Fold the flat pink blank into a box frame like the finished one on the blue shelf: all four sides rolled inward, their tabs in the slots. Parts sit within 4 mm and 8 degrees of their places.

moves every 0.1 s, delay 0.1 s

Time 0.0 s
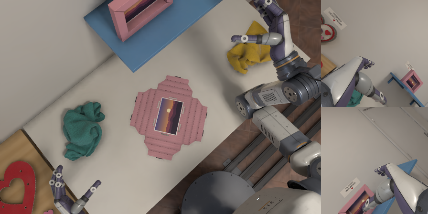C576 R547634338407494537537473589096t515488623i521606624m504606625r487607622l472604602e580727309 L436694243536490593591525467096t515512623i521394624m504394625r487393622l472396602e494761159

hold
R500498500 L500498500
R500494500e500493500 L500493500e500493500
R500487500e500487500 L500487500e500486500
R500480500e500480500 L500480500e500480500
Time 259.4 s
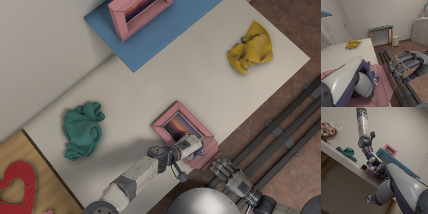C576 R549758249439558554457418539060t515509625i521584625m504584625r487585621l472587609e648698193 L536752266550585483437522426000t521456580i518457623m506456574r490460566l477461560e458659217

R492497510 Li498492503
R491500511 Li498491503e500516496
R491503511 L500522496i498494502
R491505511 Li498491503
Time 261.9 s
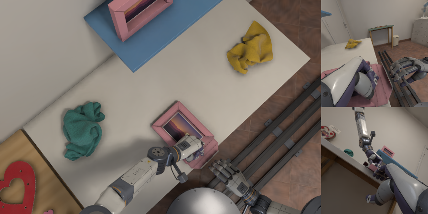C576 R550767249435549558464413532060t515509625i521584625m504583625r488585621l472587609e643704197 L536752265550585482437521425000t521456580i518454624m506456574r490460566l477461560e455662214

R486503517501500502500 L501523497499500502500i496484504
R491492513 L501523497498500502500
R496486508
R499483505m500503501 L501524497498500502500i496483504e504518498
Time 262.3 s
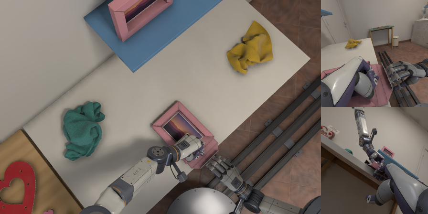C576 R545767254433546559466411531058t515509625i521584625m504580625r488585621l472587609e639709200 L536752265551584481437521425000t521456580i518454624m506456574r490460566l477461560e455663214

R498483505m500506501 Le502519496
R499485503m499509501 L501524496498500501500i496482504
R500487502499500499500m499511501
R500490503m499512501 Li496481504
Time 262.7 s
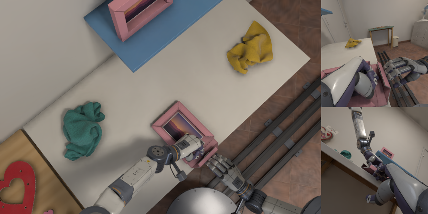C576 R545761254434546559466411531058t515509625i521584625m504580625r488584621l472587609e642707199 L536752265552583480438521425000t521456580i518454624m506456574r490460566l477461560e455665213

R498493506m500510501 L502524496499500502500e503518496
Rm500510501
R498498505m500510500r500502500 Li496481504
R499499504m500510500
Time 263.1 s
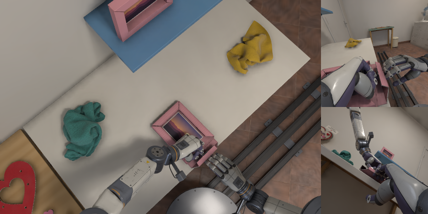C576 R545759254434548558465412532059t515509625i521584625m504582625r488584621l472587609e643705198 L535752265553583480438521425000t521456580i517453624m506456574r490460566l477461560e454666212

Rm500510500 Li496480504
Rr500499500 Li496481504
R502503500r500499500
R508508495499500499500m500509501 L501524497500501503500
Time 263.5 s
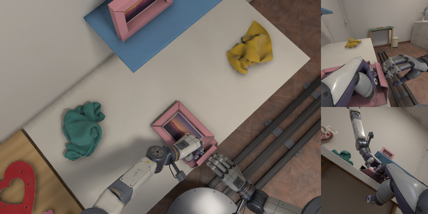C576 R545759254434547558465412532060t515509625i521584625m504584625r488585621l472587609e643705198 L535752265553583480438521425000t521456580i517453624m506456574r490460566l477461560e454666212

R512513491498500498500 L501523498500501504500e504514498
R512513491498500498500 L500521498500500504500
R508511494498500498500t500511500i500488500m500491500r500488500l500489500 L500518499
R504507499 L499513499501500503500
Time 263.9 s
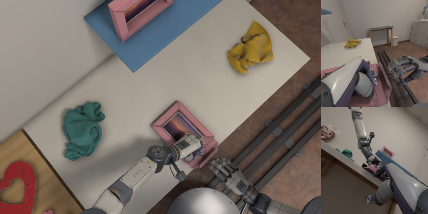C576 R549763250435550558463413533063t515510625i521584625m504592626r488584621l472586610e644704197 L535752265551583480437521425000t521456580i517453624m506456574r490460566l477461560e454666212

R502504503t500511500i500488500m500488500r500488500l500490499 L500507500502500505500e497502497
R501502505t500510500i500489500m500487500r500489500l500490500 L500498501504499506500i496483503
R501500505t500510500i500495500m500487500r500495500l500495500 L496492509508498506500
R500498505t500503500i500495500m500487500r500495500l500495500 L488488522512498505500i497488501
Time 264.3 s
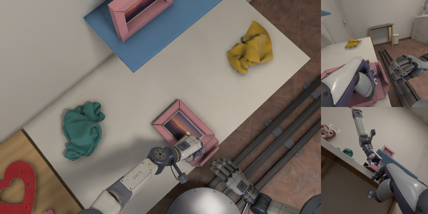C576 R550764251436551557462414534032t515524625i521567626m504575626r488567622l472570609e644704197 L535751265547587483436520426000t521456580i515441627m506456574r490460566l477461560e452665211

R499498503t500504500m500494500l500497500 L481490528514498505500i501506499
R499498502t500501499m500499499l500497500 L480496528513498505500i501509498
R499499502t501509498i500495499m500498499 L482501524512498504500i501510498
R499499503t500501500i500499500 L483503523511498504500i501508498
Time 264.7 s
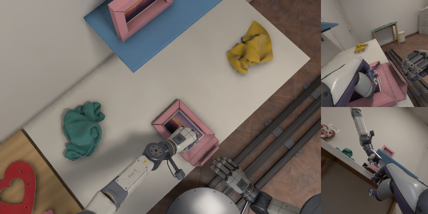C576 R550763252436551557462414534021t515529624i521564626m504567625r488564622l472567609e645703197 L528748276541591500437529428000t521456580i516446626m506456574r490460566l477461560e450664209

R499499503i500501500 L486506519508499502500
R499497504 L493509511502499500500
R498496505t500499500 L497512504499500498500
R498495505 L500512500
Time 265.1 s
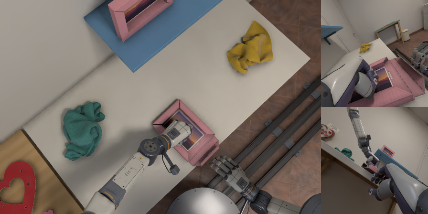C576 R549762254436551557462414534019t515530624i521564625m504564625r488564622l472566609e645703197 L523751282540592507437533430000t521456580i517452625m506456574r490460566l477461560e450669208

R499496504 L500512500
R500498502 L500514499
L500517499
Li500499500
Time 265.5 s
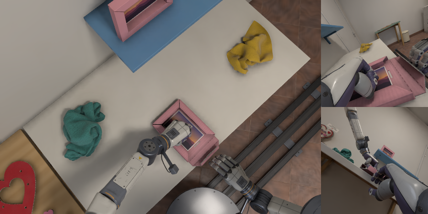C576 R549760254436551557462414534019t515530624i521564625m504564625r488564622l472566609e645703198 L524752283541591508438535430000t521456580i517453624m506456574r490460566l477461560e451672207

Li500498501
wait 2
Li499499500
Li499498501
R499501503 Li499499500
R499501504 Li499498501
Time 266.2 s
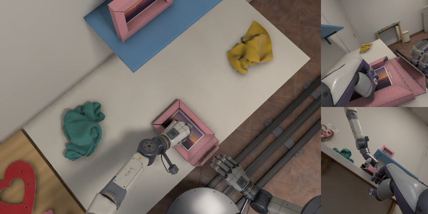C576 R549761254436550557462414534019t515530624i521564625m504564625r488564622l472566609e645703198 L524752283542591508438535430000t521456580i517453624m506456574r490460566l477461560e451673207

hold
hold
Li500499500
Li499498501
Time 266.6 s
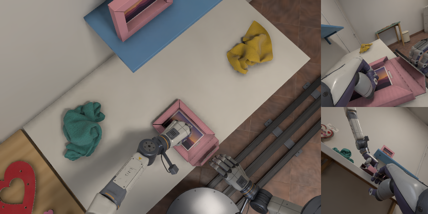C576 R549761255436550557462414534019t515530624i521564625m504564625r488564622l472566609e645703198 L524752283542591508438535430000t521456580i517453624m506456574r490460566l477461560e451673207

R500501503 Li500499500
R498498509500499501500
R497494516 Li499500500
R496493516501499501500 Li499498501
